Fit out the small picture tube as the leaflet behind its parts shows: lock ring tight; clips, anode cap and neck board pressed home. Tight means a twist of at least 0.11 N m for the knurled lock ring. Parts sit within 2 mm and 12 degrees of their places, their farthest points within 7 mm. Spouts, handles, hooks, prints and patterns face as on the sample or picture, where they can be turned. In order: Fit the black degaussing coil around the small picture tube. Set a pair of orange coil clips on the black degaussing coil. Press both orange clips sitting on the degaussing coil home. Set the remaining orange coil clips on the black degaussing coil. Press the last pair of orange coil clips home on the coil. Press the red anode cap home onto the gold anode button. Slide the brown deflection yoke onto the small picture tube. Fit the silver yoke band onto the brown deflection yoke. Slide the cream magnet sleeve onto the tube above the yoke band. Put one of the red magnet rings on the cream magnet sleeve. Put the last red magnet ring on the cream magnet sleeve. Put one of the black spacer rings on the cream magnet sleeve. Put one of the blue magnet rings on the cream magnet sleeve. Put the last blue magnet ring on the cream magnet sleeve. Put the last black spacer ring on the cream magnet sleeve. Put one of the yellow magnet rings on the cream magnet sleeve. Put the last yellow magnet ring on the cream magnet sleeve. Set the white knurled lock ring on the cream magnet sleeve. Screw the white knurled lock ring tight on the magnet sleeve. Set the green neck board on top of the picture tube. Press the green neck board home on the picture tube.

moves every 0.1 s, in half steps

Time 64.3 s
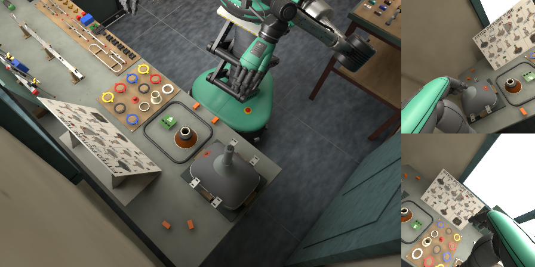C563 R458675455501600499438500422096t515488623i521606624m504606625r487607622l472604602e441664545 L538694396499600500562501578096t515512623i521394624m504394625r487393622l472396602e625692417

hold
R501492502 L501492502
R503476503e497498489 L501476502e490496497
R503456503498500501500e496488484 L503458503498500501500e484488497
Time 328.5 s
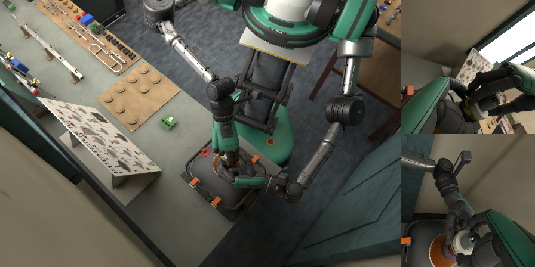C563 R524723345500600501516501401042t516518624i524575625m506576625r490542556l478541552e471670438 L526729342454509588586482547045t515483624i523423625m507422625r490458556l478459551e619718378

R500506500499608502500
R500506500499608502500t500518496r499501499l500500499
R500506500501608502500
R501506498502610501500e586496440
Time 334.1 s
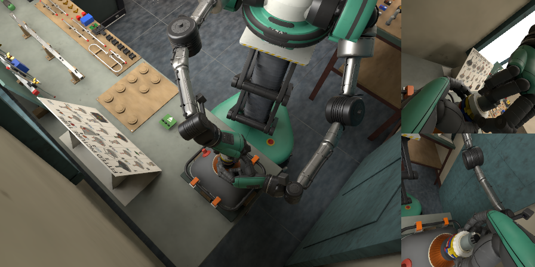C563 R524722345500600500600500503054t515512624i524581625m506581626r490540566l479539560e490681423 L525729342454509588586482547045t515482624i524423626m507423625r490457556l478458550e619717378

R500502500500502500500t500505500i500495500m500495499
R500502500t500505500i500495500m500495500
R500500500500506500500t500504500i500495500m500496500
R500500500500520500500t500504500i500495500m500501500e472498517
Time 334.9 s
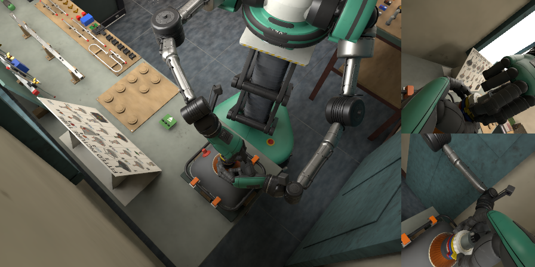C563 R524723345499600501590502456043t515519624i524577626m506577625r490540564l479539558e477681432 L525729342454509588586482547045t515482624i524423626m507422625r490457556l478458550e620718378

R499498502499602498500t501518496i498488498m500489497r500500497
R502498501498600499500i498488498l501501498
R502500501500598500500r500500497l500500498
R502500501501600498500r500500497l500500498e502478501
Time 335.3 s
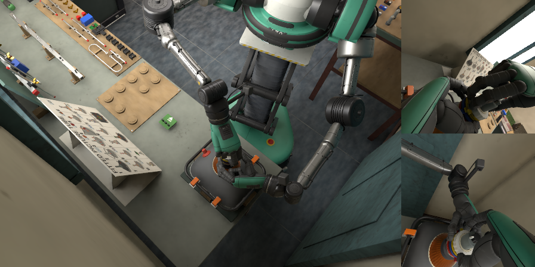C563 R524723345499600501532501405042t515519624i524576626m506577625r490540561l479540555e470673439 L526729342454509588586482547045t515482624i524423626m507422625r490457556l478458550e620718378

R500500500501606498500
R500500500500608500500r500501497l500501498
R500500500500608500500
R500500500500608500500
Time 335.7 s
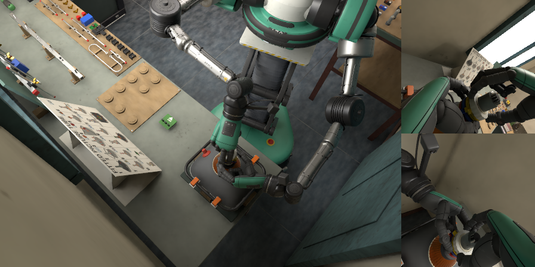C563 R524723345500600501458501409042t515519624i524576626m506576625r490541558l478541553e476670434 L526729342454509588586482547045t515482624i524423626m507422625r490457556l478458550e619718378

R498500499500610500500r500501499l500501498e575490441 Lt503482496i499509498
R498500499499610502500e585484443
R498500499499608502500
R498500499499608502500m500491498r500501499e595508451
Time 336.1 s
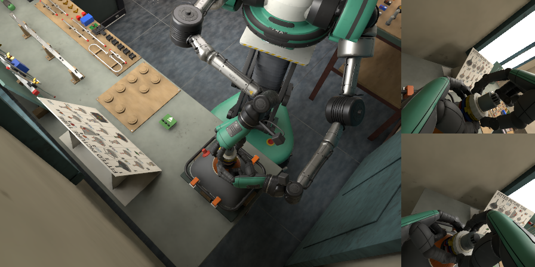C563 R524722345500600500410500456042t515518624i524575626m506575625r490541557l478541551e492669422 L526729342454509588586482547045t515482624i525423625m507422625r490457556l478458550e619717378

R498500499500606500500
R498500499499592502500
R498500501499570502500e574510476
R499500502499542502500
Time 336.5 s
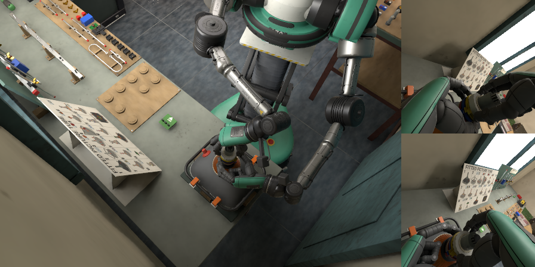C563 R524722345500600500403500523042t515518624i524575626m506575625r490542556l478542551e509672415 L526729342454509588586482547045t516482624i525423625m507422625r490457556l478458550e619718378

R498498501499518502500
hold
hold
Rt501518497i499492498m500493498r499501500
R498498499500498500500t501508499i499496499m500497499r500501500
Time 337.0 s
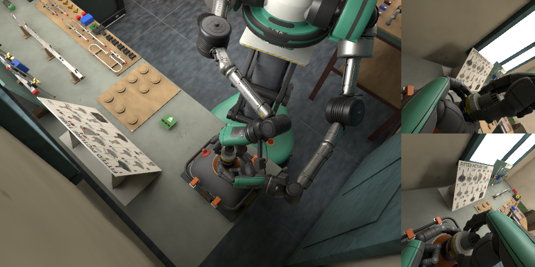C563 R524722345499600500404500527043t515517624i524575625m506575625r490543556l478542551e512672415 L525729342454509588586482547045t516482624i525423625m507422625r490457556l478458550e619718378

Rt500499500i500501500m500501500r500499500
Rt500499500r500499500
R499498502499498502500t500499500i500502500m500502500
R499498502500494500500t500499500i500502500m500502500
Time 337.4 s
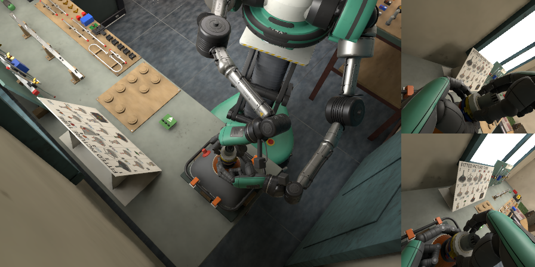C563 R524722345499600500403499526047t515515624i524577625m506577625r490542556l478542551e512672415 L525729342454509588586482547045t516482624i525423625m507422625r490457556l478458550e619718378

R502498501500478500500t500497500i500504500m500504500
R502498501502458501500t500496500i500505500m500504500r500500503l501499504
R500500500502430501500t500497500i500503500r500499504l500499503
R500500500500408500500t500499500r500499507l501498506e413474533
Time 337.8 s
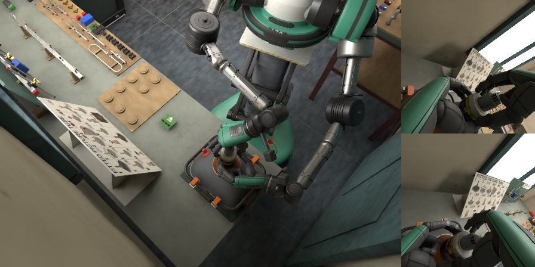C563 R523722345499600501401499489054t515512624i524581625m506581625r490541560l478540554e504670417 L525729342454509588586482547045t516482624i525423625m507422625r490457556l478458550e619718378

R501498502500396500500t500501500l500499503
R501498502500392500500r500499504l500500503
R501498502501392498500r500500502l500500502e414490552
R502498501501394498500r500500502
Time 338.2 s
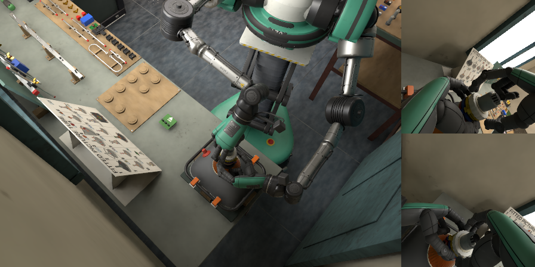C563 R523722345499600501436500424054t515512624i524581625m506581625r490540565l478540558e485667427 L525729342454509588586482547045t516482624i525423625m507422625r490457556l478458550e620718378

R502498501500394500500
R502500501500394500500r500500501l501500501
R500498500501396498500e452518544
R500498500501398498500
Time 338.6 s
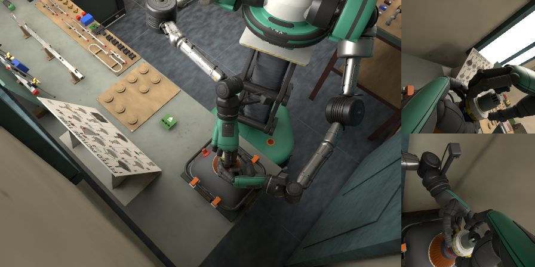C563 R524723345499600502496502400054t515512624i524581625m506581625r490540566l479539559e473669437 L525729342454509588586482547045t516482624i525423625m507422625r490457556l478458550e619718378

R501496498499400498500
R499500498501402496500
R497500495501402496500
R501500496501400498500
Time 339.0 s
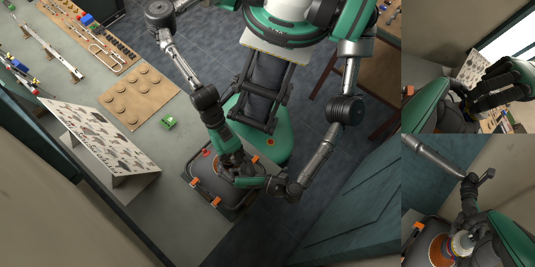C563 R524722345499600502562502421054t515512624i524581625m506581625r490540566l479539559e471677437 L525729342454509588586482547045t516482624i525423625m507422625r490457556l478458550e619718378

R502500499501398498500
R502500501501394498500
R502502501501406498500e581502436
R502502501500426500500
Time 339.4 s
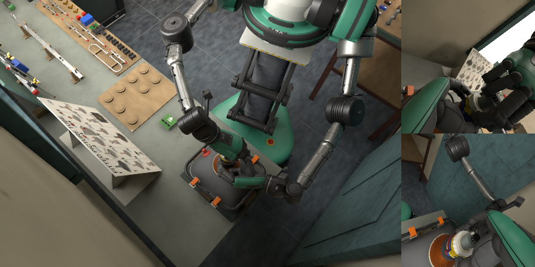C563 R524722345500600502599500487054t515512624i524581625m506581625r490540566l479539559e484681426 L525729342454509588586482547045t516482624i525423625m507423625r490457556l478458550e619718378

R502498501500454500500
R502498501500480500500
hold
R500500500499500502500
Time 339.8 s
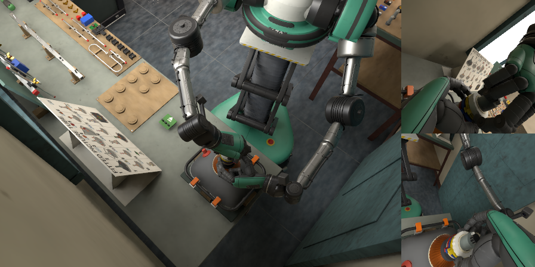C563 R524722345500600502600500501054t515512624i524581625m506581625r490540566l479539559e491680422 L525729342454509588586482547045t516482624i525423625m507422625r490457556l478458550e619718378

R500500500t500501500i499499500m500499500
R500502500t500505500i499495500m500495500
hold
R500502500t500505500i500495500m500495500
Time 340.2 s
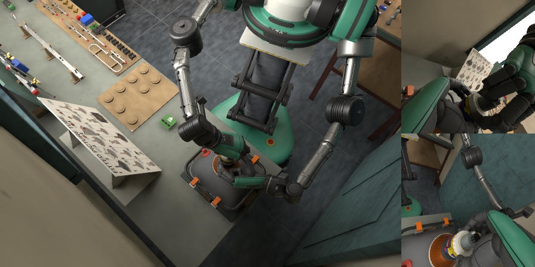C563 R524723345500600502600500501046t515515624i523577625m506577625r490540566l479539559e491680422 L525729342454509588586482547045t516482624i525423625m507423625r490457556l478458550e619718378

R500502500500502500500t500499500i500495500m500495500
R500500500500514500500t500499500i500499500m500499500
R500500500500532500500t500508499i500497499m500497499r500500499
R498500499499560502500t501517498i500495499m500495498r500500497l500500497e430500546
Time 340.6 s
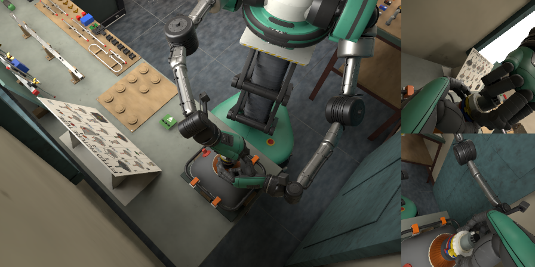C563 R524723345500600502600501491046t515515624i524576625m506576625r490540566l479539559e488681424 L526729342454509588586482547045t516482624i525423625m507422625r490457556l478458550e619718378

R498500501499586502500t501520497i499492499m500492498
R499498502498600499500i499491499r500500497
R501498502498604499500t501518496i499489498m499490497r500500497l501501498
R502498501498602499500m499489497l501501498
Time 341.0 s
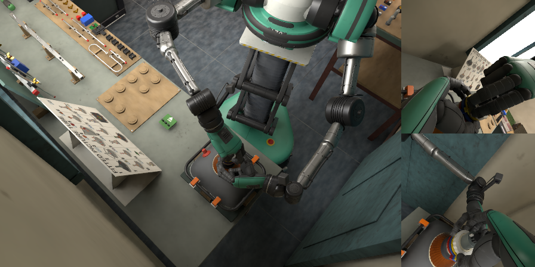C563 R524723345499600502567502425042t515518624i524575625m506576625r490540562l479540555e473679436 L525729342454509588586482547045t516482624i525423625m507422625r490457556l478458550e620718378

R502498501498598499500r500500497l501501498e480450525
R502500501500598500500r500500497l500500498e495464509
R502500501500602500500
R502500501500606500500r500501497l500500498
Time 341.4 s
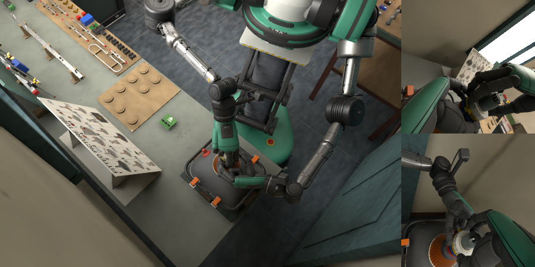C563 R524723345499600502512502401042t515518624i524575625m506575625r490540559l479540553e471671438 L525729342454509588586482547045t516482624i525423625m507422625r490457556l478458550e619718378

R500500500499608502500
R500500500499610502500
R500500500499610502500t503519497r499501499l500501499
R500500500499610502500e581494442
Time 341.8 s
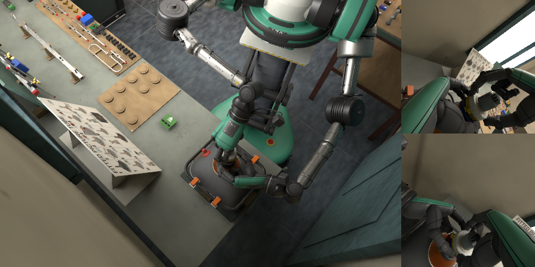C563 R524723345500600501432500426042t515517624i524575625m506575625r490541557l479541551e482669429 L526729342454509588586482547045t516482624i525423625m507422625r490457556l478458550e619718378

R500500500499608502500e591492443
R500500500499608502500m500491498r500502499
R498500499499608502500
R498500499499602502500 Lt504482497i498510499
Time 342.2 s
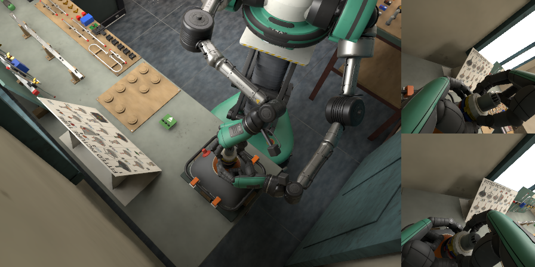C563 R524723345499600500400499492042t515517624i524574625m506574625r490543556l478542551e499670419 L526729342454509588586482547045t515482624i525423625m507422625r490457556l478458550e619718378

R499500502499582502500e583518472
R499500502500556500500
R499500502502528501500
R499500502502510501500
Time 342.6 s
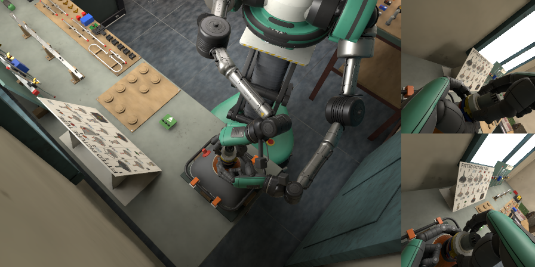C563 R524723345499600499403499526042t514517624i524574625m506574625r490543556l478542551e511673415 L525729342454509588586482547045t516482624i524423625m507422625r490457556l478458550e619718378

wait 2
Rt502512498i499495499m500495498
Rt500502500i500499500m500499500
Rt500499500i500501500m500501500
R499500502502498501500t500499500i500502500m500502500
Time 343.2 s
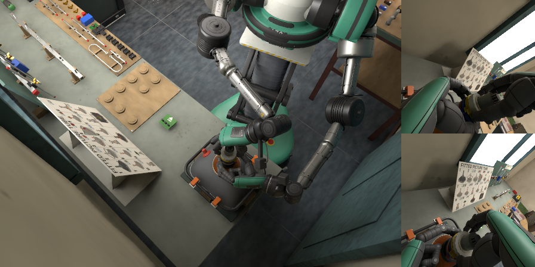C563 R524723345499600500404499526045t514515624i524575625m506575626r490543556l478542551e512673415 L525729342454509588586482547045t516482624i524423625m507422625r490457556l478458550e619718378

Rt500499500i500502500m500502500
R502498501500494500500t500498500i500503500m500503500
R502498501500480500500t500496500i500505500m500505500r500498502l500499501
R502498501500458500500r500499504l500499503e457484511
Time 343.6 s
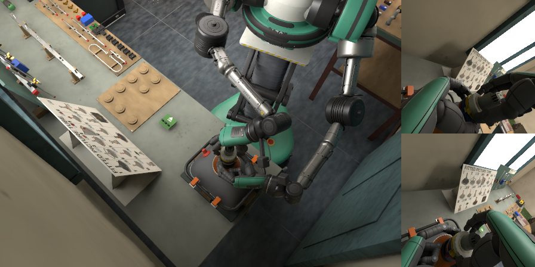C563 R524722345498600500401498516052t515513624i524579625m506580626r490542557l478541552e510672415 L525729342454509588586482547045t516482624i524423625m507422625r490457556l478458550e619718378

R501500502502430501500t500497500r500498507l500499503
R501500502502408501500t500498500l501498506
R501500502502396501500r500500504l500500503e407480542
R501498502502392501500r500500502l500500503
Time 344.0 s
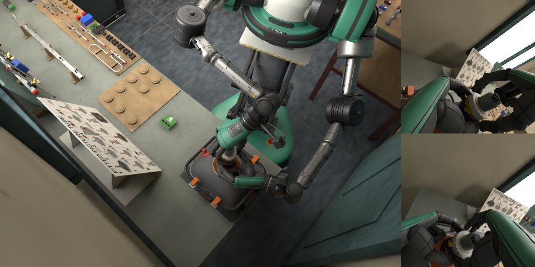C563 R524723345498600500412498453055t516511624i524581625m506581626r490541563l478540557e494668421 L525729342454509588586482547045t516482624i524423625m507423625r490457556l478458550e620718378

R501498502502392499500t499500500r500500502l500500502e414488552
R501498502502392499500t499501500
R500498500501394498500r500500502
R500496500501394498500t500501500r500499501l501500501e436514554
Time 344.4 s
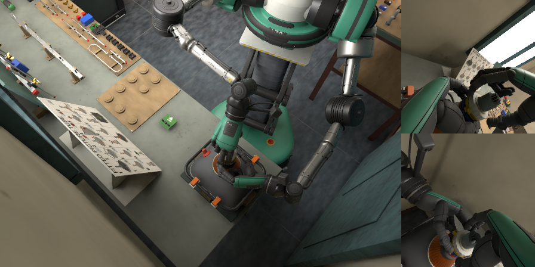C563 R524723345498600501460501408055t515511624i524581625m506581626r490541565l478539559e478668432 L525729342454509588586482547045t516482624i524423625m507423625r490457556l478458550e619718378

R500496500501396498500
R501496498501398498500 Lt502482497i499509499
R499498498499400498500
R497498497499402498500
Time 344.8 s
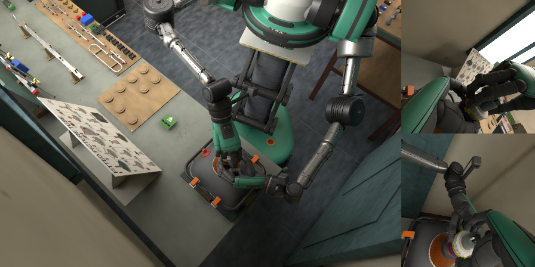C563 R524722345498600502532502405054t515512624i524581625m506581626r490540566l479539559e471673439 L525729342454509588586482547045t516482624i524423626m507423625r490457556l478458550e619718378

R497500497501402498500
R501500498502400499500e531534465
R501500498502398499500
R501500498501394498500
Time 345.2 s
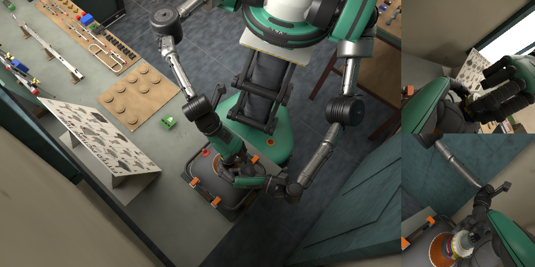C563 R524722345498600502586502449054t515512624i524581625m506581626r490540566l479539559e476680433 L525729342454509588586482547044t516482624i523424626m507422625r490457556l478458550e620718378

R502500499501406498500
R502500501500426500500
R502500501500454500500
R502498501500480500500
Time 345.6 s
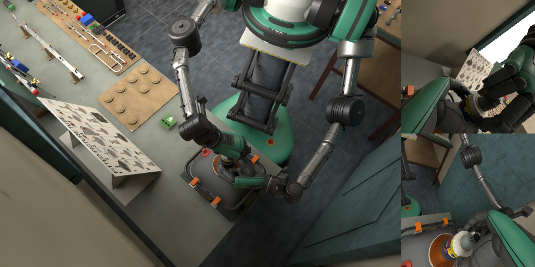C563 R524722345500600502600500500054t515512624i524581625m506581626r490540566l479539559e490681422 L525729342454509588586482547045t516482624i523423626m507423625r490457556l478458550e620718378

hold
R499500502499500502500
hold
R500500500i500499500m500499500
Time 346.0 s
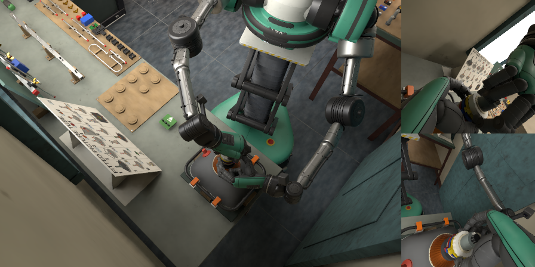C563 R524723345499600501600501502054t515512624i524581625m506581626r490540566l479539559e491681422 L525729342454509588586482547045t516482624i523423626m507423625r490457556l478458550e620718378

R500500500t500506500i500495500m500495500
R500502500t500511500
Rt500505500i500495500m500495500
R500502500500502500500t500499500i500499500m500495500
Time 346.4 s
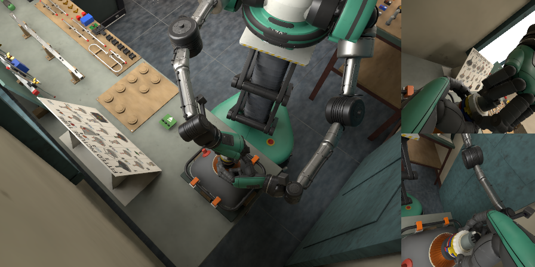C563 R524723345499600501600501502045t515517625i524577625m506577626r490540566l479539559e491681422 L525729342454509588586482547045t516482624i524423626m507423625r490457556l478458550e620718378

R502500501500514500500t500503499i499498500m500498499e480496511
R500500500500534500500t501512498i499495499m500496498r500501498l500500498
R498500499499560502500t502520497i499493499m500494498r500500497
R498500501498586501500t502520497i499492499m500492498r500500497l501500497
